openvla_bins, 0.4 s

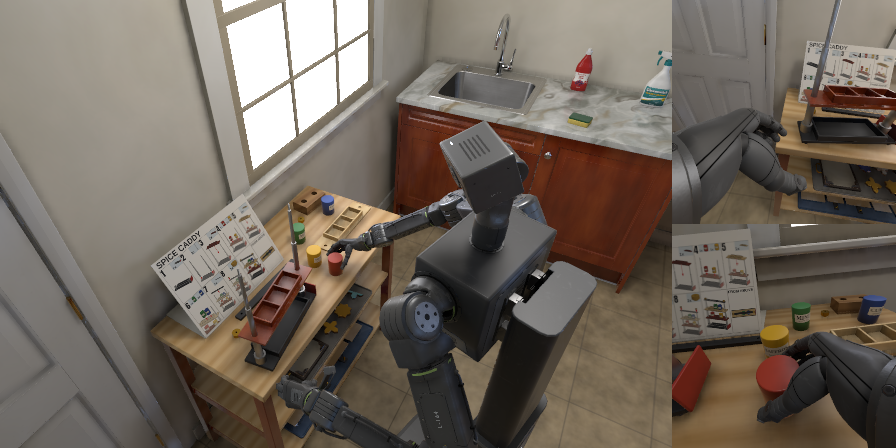R 0 131 1641, -55 82 16, -57 -51 64, 72, tips 13 -3 105, 18 81 106, 3 82 105, -11 82 102, -23 83 89. L -93 409 1171, 10 9 99, 99 4 -11, 59, tips 12 -5 105, 18 -77 106, 3 -77 105, -10 -77 102, -22 -75 92. Base. Camera 1217, -4 -76 -64

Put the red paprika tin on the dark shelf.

128 128 128 128 128 128 210 128 131 128 128 124 128 128 124 128 128 124 128 128 125 129 128 128 128 128 128 128 186 128 128 128 128 128 128 128 128 128 128 128 128 128 128 128 128 128 128
